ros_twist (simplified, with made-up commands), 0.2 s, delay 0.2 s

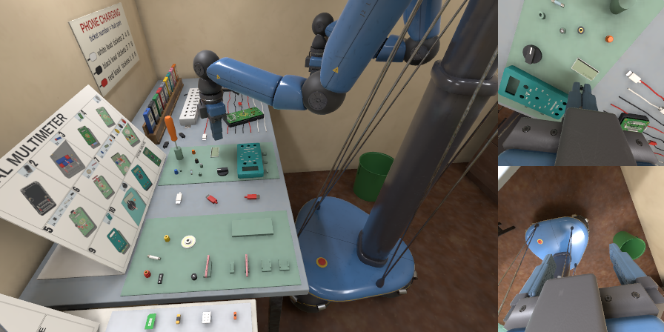R 266 -250 98, 0 0 -100, 0 -100 0, 94. L 510 165 72, 0 1 -100, 73 -69 0, 6. Base. Camera 153 751 509, 30 -70 -65, -93 -36 -4

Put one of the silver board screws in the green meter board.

right_twist: {linear: {x: 0.000, y: 0.000, z: 0.000}, angular: {x: 0.00, y: 0.00, z: 0.00}}
right_gripper: {position: 0.094}
left_twist: {linear: {x: -0.005, y: -0.293, z: -0.001}, angular: {x: 0.00, y: 0.00, z: 0.00}}
left_gripper: {position: 0.005}
cmd_vel: {linear: {x: 0.000, y: 0.000}, angular: {z: 0.00}}
